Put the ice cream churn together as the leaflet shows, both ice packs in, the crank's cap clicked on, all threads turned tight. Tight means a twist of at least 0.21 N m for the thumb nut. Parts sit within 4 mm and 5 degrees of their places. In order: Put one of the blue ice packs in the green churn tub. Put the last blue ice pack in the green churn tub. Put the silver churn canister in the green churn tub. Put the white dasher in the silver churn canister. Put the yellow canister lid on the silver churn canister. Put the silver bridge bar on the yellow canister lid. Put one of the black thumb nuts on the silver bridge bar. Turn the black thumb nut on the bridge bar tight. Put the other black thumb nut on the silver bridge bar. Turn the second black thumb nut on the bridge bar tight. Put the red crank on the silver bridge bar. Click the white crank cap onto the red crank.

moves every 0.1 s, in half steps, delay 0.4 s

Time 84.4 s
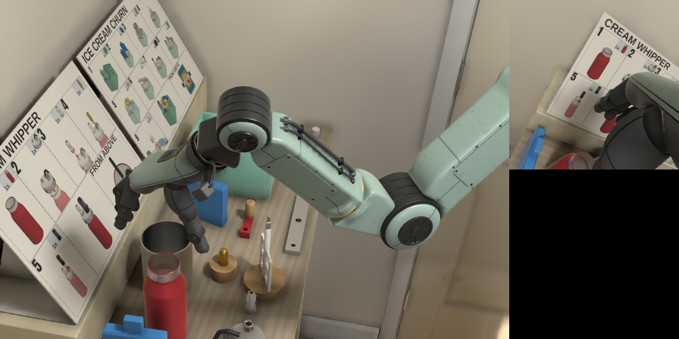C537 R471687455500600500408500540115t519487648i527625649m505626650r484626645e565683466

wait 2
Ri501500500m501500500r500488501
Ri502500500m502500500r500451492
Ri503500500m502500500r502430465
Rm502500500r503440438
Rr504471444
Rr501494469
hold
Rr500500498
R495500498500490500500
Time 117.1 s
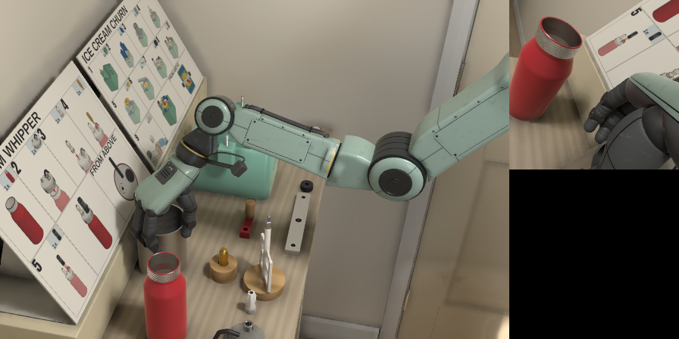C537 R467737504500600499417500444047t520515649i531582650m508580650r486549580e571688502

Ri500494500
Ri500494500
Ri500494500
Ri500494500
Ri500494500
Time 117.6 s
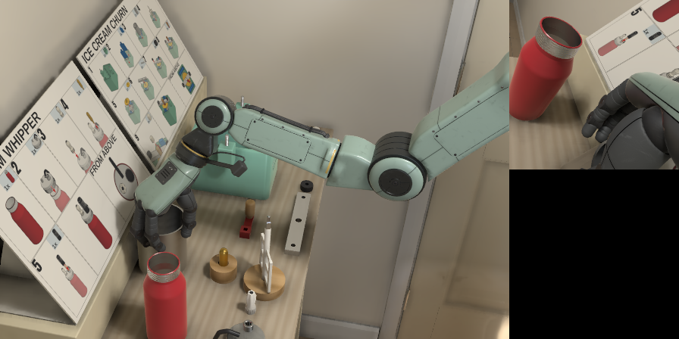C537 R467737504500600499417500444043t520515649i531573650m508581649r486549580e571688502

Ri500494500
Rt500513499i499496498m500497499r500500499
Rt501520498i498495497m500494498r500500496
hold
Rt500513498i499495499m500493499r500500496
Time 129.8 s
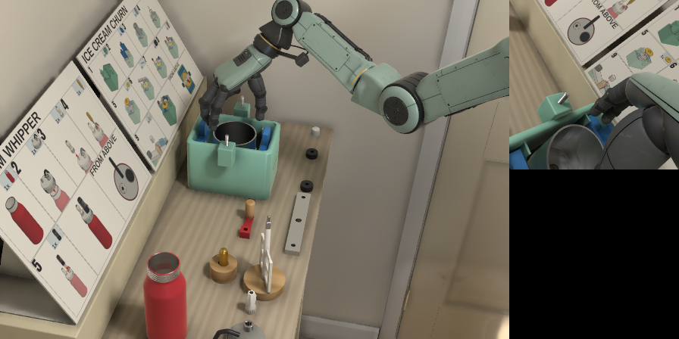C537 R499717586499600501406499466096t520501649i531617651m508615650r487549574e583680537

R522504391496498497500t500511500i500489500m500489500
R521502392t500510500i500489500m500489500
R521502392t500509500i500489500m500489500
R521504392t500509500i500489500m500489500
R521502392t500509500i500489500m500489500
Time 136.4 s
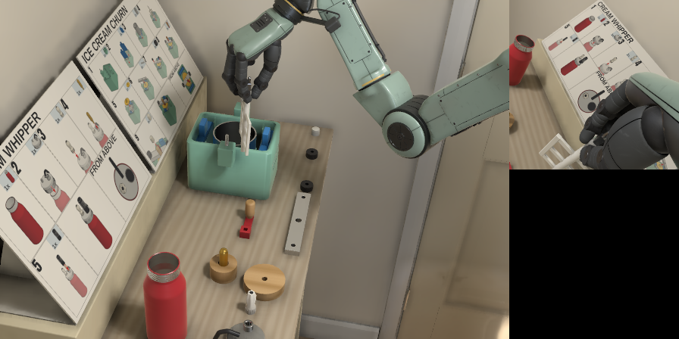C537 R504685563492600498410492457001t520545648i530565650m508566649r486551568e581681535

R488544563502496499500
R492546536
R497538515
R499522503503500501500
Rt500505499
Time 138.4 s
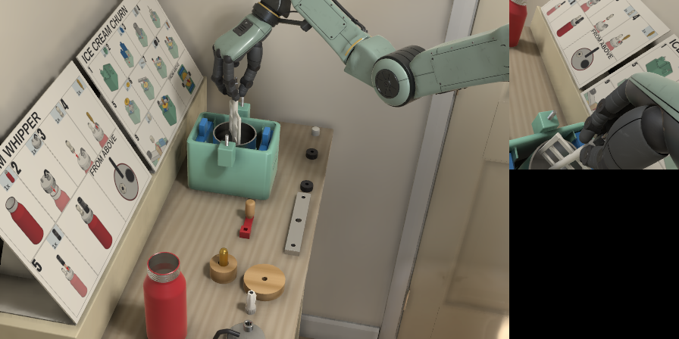C537 R498708590497600497414495449002t520545648i531565649m508566650r486551569e578668548

R500530500t500507498
R500522500
R500518500t500504499i499498499m500497499
R500514500r500500501
R502508499
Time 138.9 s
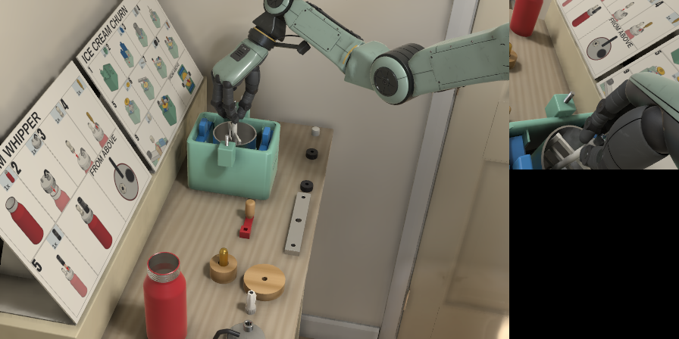C537 R498722590497600496417496444001t520545648i531565649m508566649r486551568e577667548

R500502500
hold
Rt500505499
hold
Rt500501499i500502500m500502499r500499503
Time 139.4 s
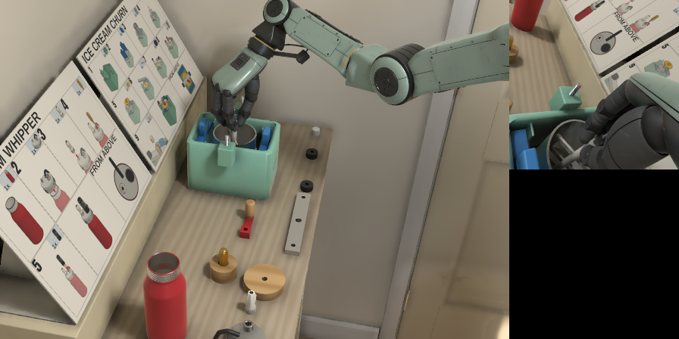C537 R498725590497600497417496444002t520545648i530565649m508566650r486551569e577667548

Rt500493500i501510501m500509500r500499506
Rt499488500i501513500m500513500r500499506
Rt499488501i500512500m500512501r500499507
Rr500499505
Rm500502500r500498504
Rr500499502
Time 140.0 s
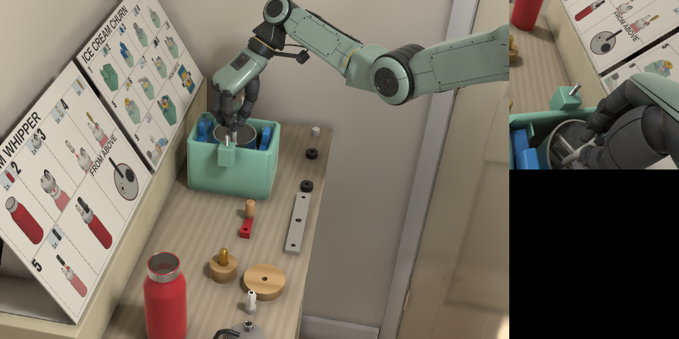C537 R498725590497600497417496444010t520542648i531571650m508571649r487550573e577667548

hold
hold
hold
R500496500
R502476499
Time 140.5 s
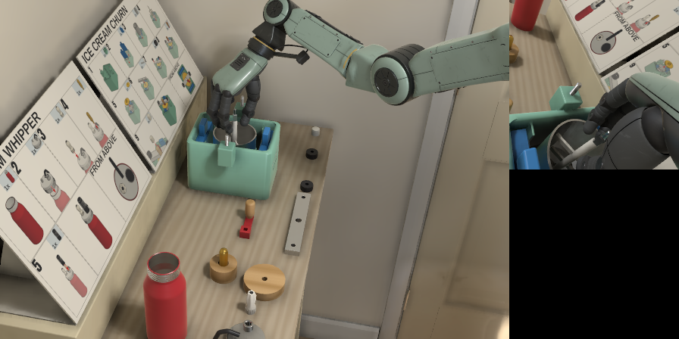C537 R498725590497600497417496444029t519532649i531580650m508580650r487548580e577667548

R502454499
R500440500
R498438501500502500500t500498500i500502500m500502500
R498452510500514500500t500495500i500505500m500505500
R497470520499528498500t500492500i500508500m500509500
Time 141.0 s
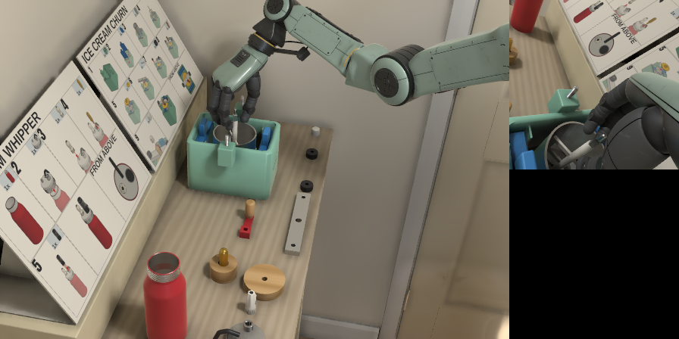C537 R498720590497600497417496444029t519532649i531580650m508580650r487548580e577668548

R494484528499534498500m500507500
R492492533499536498500
R492498536499536498500
R491500539500536500500
R492500540502536499500
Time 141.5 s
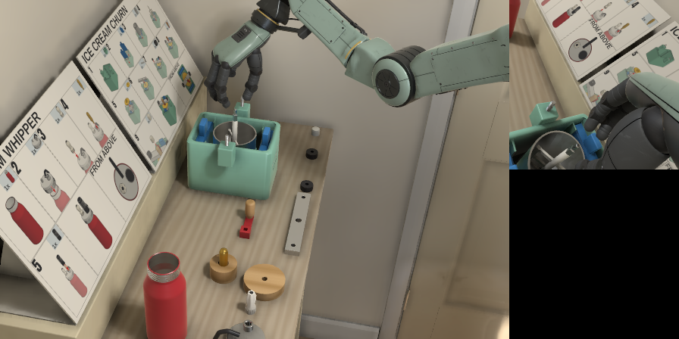C537 R497709594497600498408496460043t519525649i531587650m508588650r487548580e578668548

R493502542502536499500
R491500543502538499500
R491500543502538499500
R490500541502536499500
R489502544502536499500
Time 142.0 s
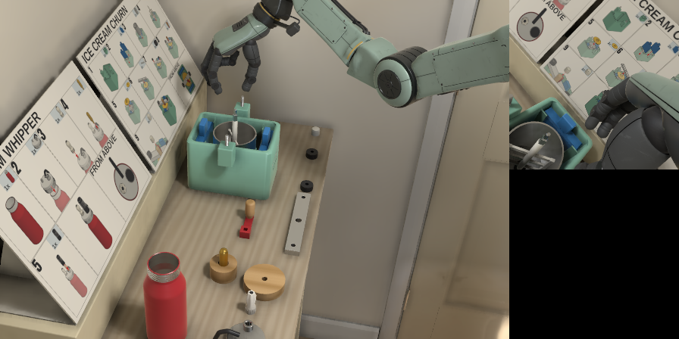C537 R495708605498600498400498494045t519524649i531588650m508589650r487548580e579669548

R489504548502536499500
R489506548502536499500
R489508544504536498500
R490508537504538498500
R492510533504538498500
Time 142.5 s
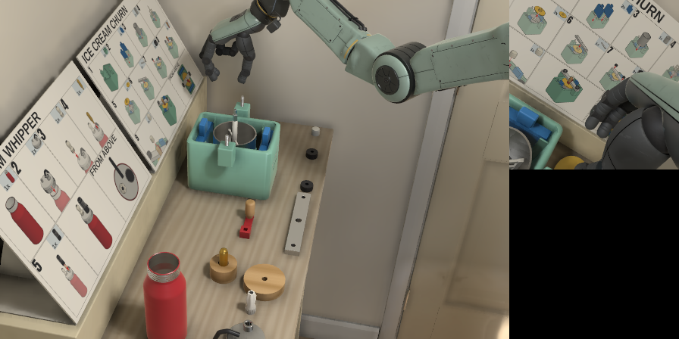C537 R492709618498600498404499529045t519524649i531588650m508589650r487548580e577666550

R491510534504536498500
R491510534502534499500
R493508531503530501500
R496506518504518500500
hold
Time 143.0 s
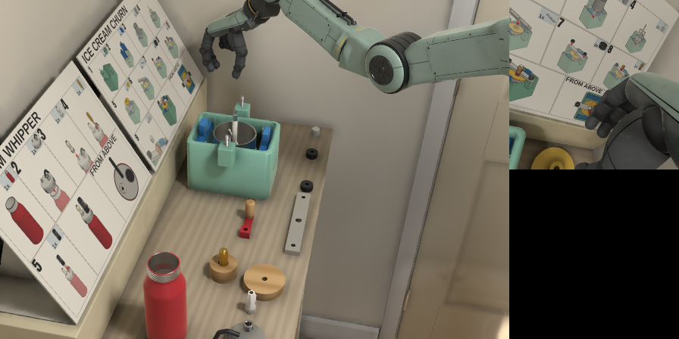C537 R490712629500600499420500560045t519524649i531588650m508589650r487548580e573661550

hold
hold
R500504500
R501514502e499508503
R500526500e499524503
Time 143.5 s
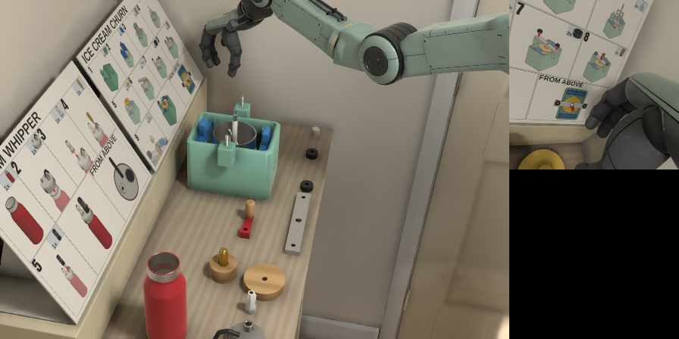C537 R489713633500600501430499571045t519524649i531588650m508589650r487548580e571658551

R500538500e501536502
R500546500e500538500
R500544500e501536502
R500536500e498536501
R500534500e498536501
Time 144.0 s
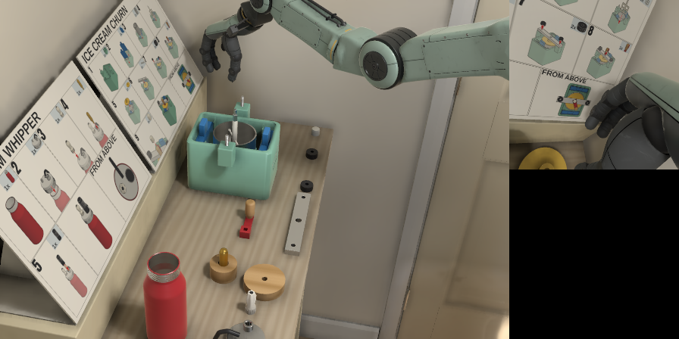C537 R489718633500600501430499571045t519524649i531588650m508589650r487548580e571663551

R500534500e500536500
R500536500e500536500
R500536500e500536500
R500536500e500536500
R500534500e500536500
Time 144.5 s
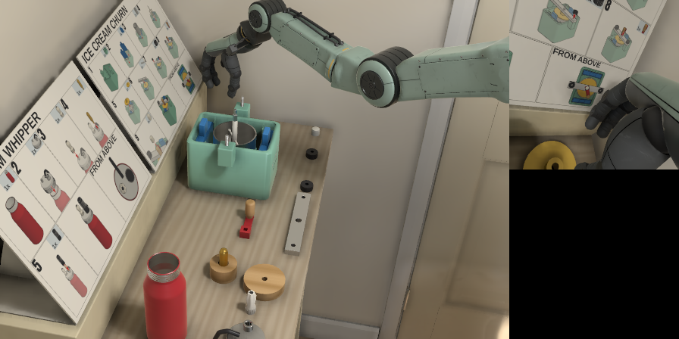C537 R489729633500600501430499571045t519524649i531588650m508589650r487548580e571673551

R501536497e500536500
R499532498e500534500
R500532500e499534503
R500534500e499536503
R500532500e501538502
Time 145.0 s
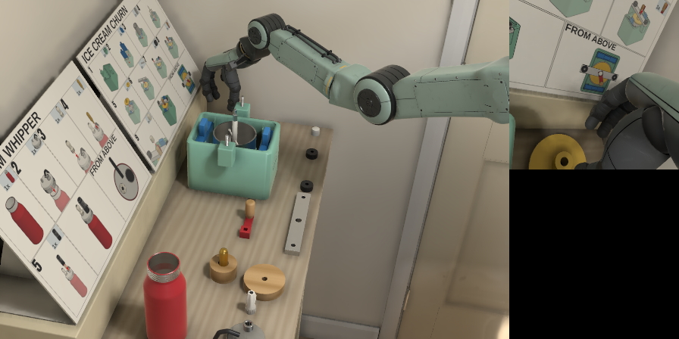C537 R489739633500600501430499571045t519524649i531588650m508589650r487548580e571683551

R500520500e501534502
R500508500e501518502
hold
hold
hold
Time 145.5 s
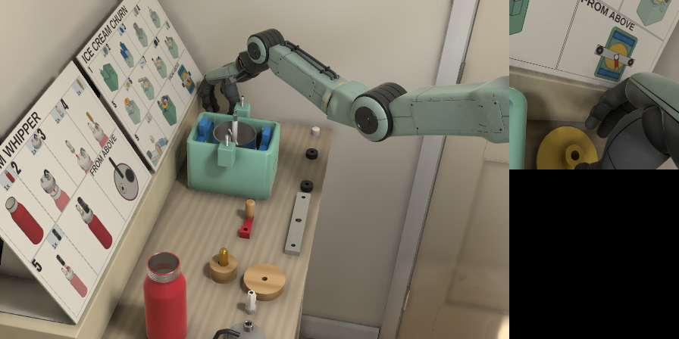C537 R489748633500600501430499571045t519524649i531588650m508589650r487548580e571692551

hold
R502518499497500499500
R502536499t501503500i500499500m500499500
R501538502t501505500i500496500m500495500
R500534500
R500530500i500496500m500496500
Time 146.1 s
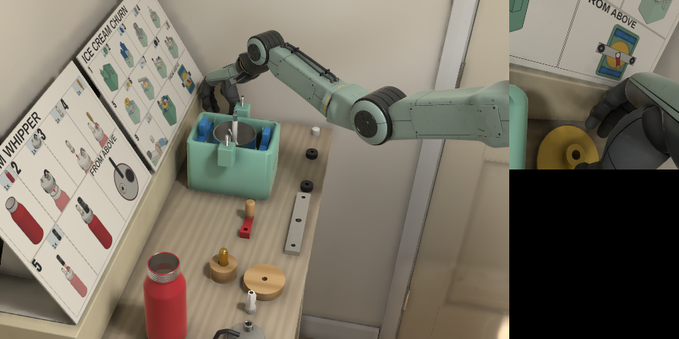C537 R489748633500600501430499571045t519524649i531588650m508589650r487548580e571692551

R500528500t500505499i500499500m500499500r500500499
R500514500t499500500m500499500r500500501
Rt500502500i500499500m500499500r500500499
Rt500498500r500500501
Rt500501500
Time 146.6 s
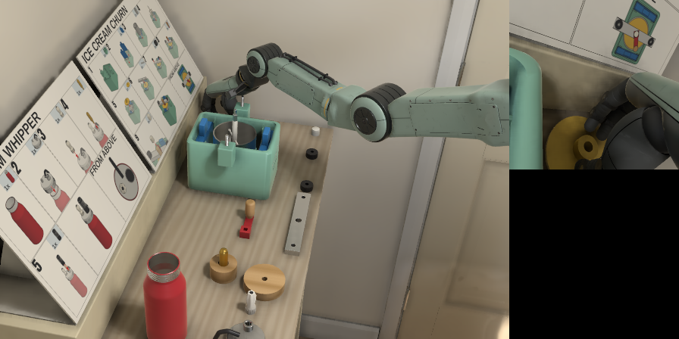C537 R489758633500600499430500571036t520529649i531584650m508584650r487548580e570691552

R500502500t500504500i500497500m500496500
Rt500504500i500496500
Rt500504500m500496500
Rt500504500i500496500m501500500
Rt500504500i500501500
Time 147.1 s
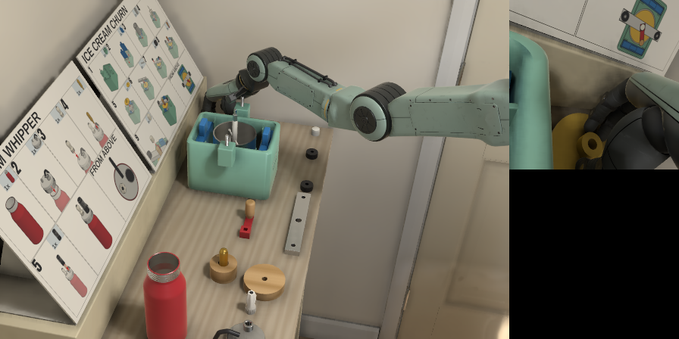C537 R489759633500600500430500571032t520531649i531582650m508582650r487548580e570691552

Rt500502500i500499500m500498500r500500499
Rt501508498i499496499m499494498r500500497
Rt501515496i499491498m499491497r500500496
Rt501517494i499491497m500490496
Rt501518495i499490498m500490497r500500496
hold
Rr500500497
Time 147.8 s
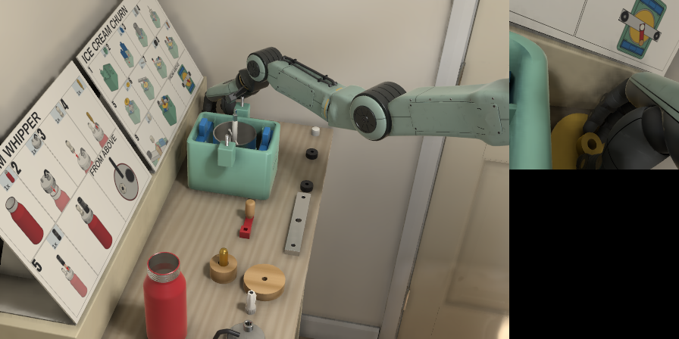C537 R489759633500600499430500571024t520536649i531579650m508579649r487548578e570691552

Rr500501497
hold
R500500500r500501497
R500492500e498490501
R500476500r500501497e498472501
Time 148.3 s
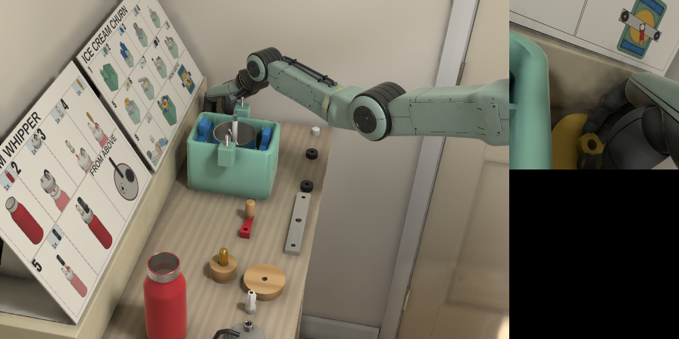C537 R489759633500600500430500571023t520536648i531578650m508578650r487549573e570691552

R500456500e498458501
R500446500e500456500
R502444499r500501499e500460500
R500450500e500458500
R500460500e498454501
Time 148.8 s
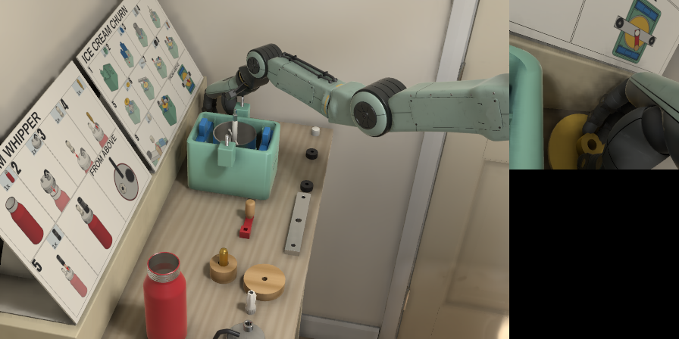C537 R489754633500600499430500571023t519536648i531578650m508578650r486550569e571686552

R499472498e496454502
Re496476502
R500498500
hold
hold
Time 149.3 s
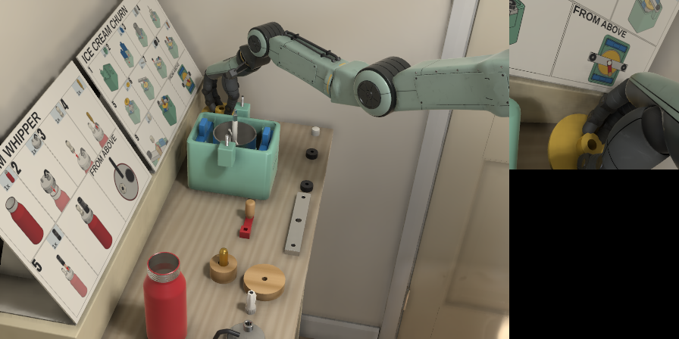C537 R489742633500600499430500571023t519536648i531578650m508578650r486551568e571674552

hold
R500474500
R499450498
R501438497t503518495
R502436495499498498500
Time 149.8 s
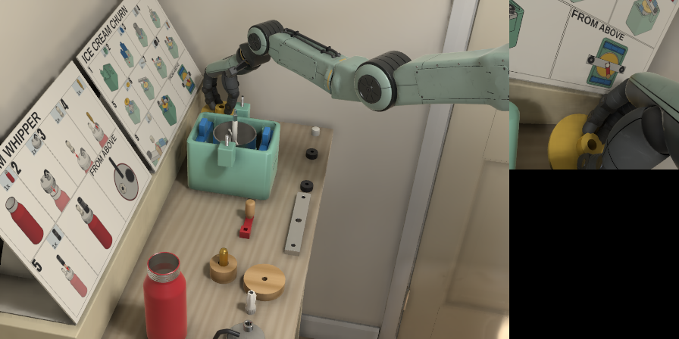C537 R489742633500600500430500571023t519536648i531578650m508578650r486551568e571673552

R503432485499490498500
R507426469498480501500
R511424456498472501500
R511422447498466501500
R514436436497464499500
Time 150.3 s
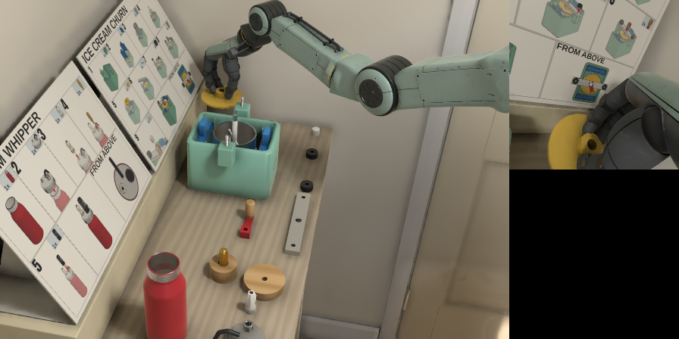C537 R489726632500600500428500569023t520536649i531578650m508578650r486551568e571676551

R516452426497466499500
R517476412497468499500
R518492405497468499500
R519500407497468499500
R517500417496470500500
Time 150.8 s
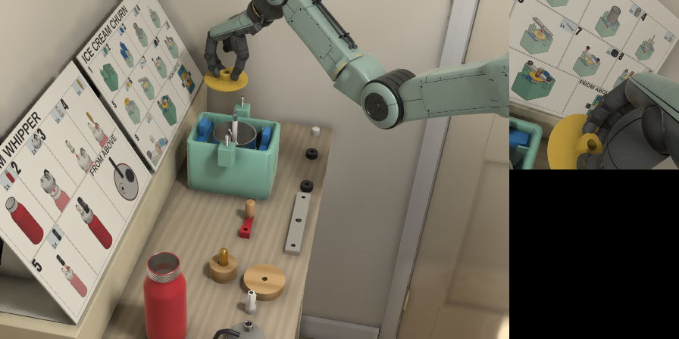C537 R493708616499600500411499545023t520536649i531578650m508578650r486551568e575683547

R513502434496474500500
R509502452497482499500
R505502475497490499500
R500500491
hold
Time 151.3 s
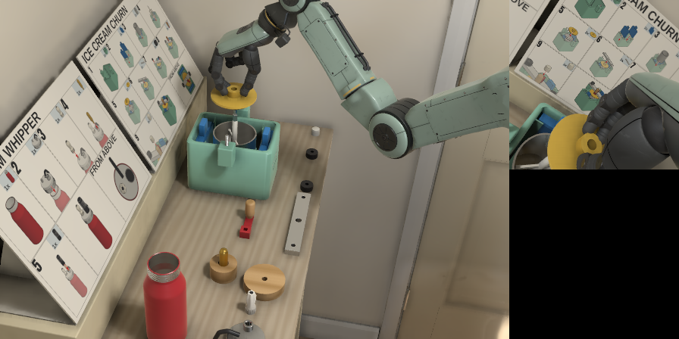C537 R498706593498600500402499519023t520536649i531578650m508578650r486551568e579694539

hold
R500510500497500499500
R500522500
R500532500
R500540500
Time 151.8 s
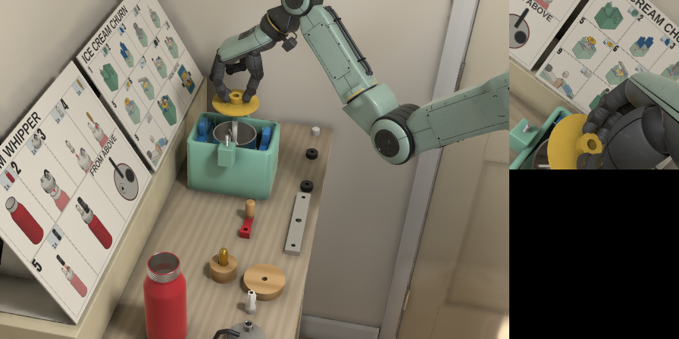C537 R498707590499600499401499514023t520536649i531578650m508578650r486551568e580695538

R500542500
R502540499
R502540499
R500540500
R500530500
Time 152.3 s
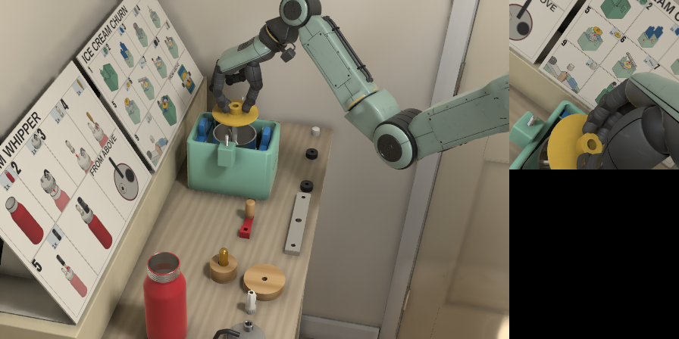C537 R498716590499600497401500514023t520536649i531578650m508578650r486551568e582698536

R500522500
R500518500
R500516500
R500508500501500502500
hold
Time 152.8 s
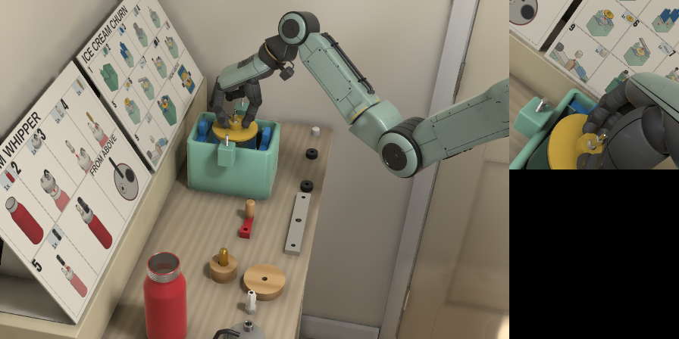C537 R498725590499600497401500514023t520536649i531578650m508578650r486551568e584700534

hold
R500504500t501509498i499495499m500496499
Rt500499500i500499500m500499500
R500502500i500501500m500501500
Rt500499500
Ri500501500m500501500
Rt500499500i500501500m500501500
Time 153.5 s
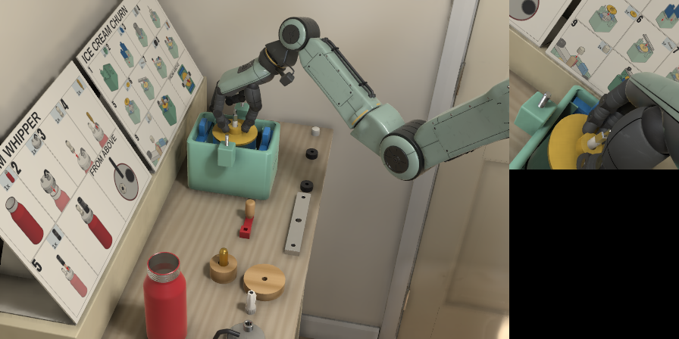C537 R498727590499600498401499514025t520534649i531579650m508578650r486551568e584701534

Rt500494500i500505500m500505500r500500501
Rt500490500i500509500m500510500r500498505
Rt499488500i500507500r500499506
Rt499489500r500499506
Rt499492500r500499506
Rr500499506
Rm500501500r500499504
Rt500500501m501500500
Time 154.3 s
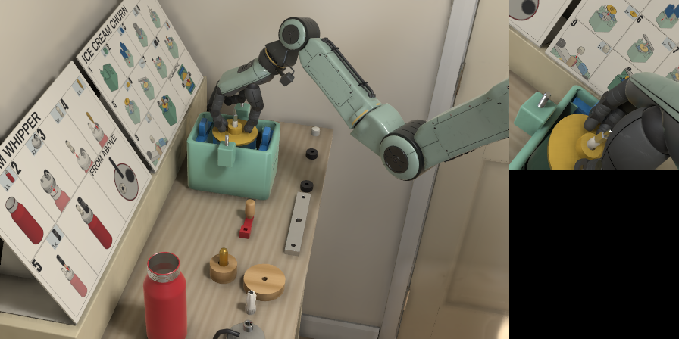C537 R498727590499600498401499514044t520525648i531588650m508588650r487550573e584701534

Rt500503500i499498499m500499500
Rt501510499i499495499m500496499r500500498
Rt501516497i499493498m499493498r500500496
R500490500t501516497m500493498
R500468500t500496501i501504501m500503501r500500503
R498448501r500500504
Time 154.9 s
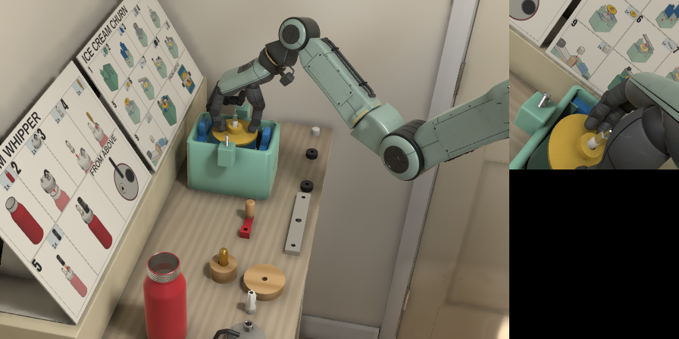C537 R498727590499600498401499514048t519521649i531587650m508588650r487549579e584701534

R500440500
R507436492i500503500m500502500
R517430480t500498500m500501500
R533444463499502498500
R552470444
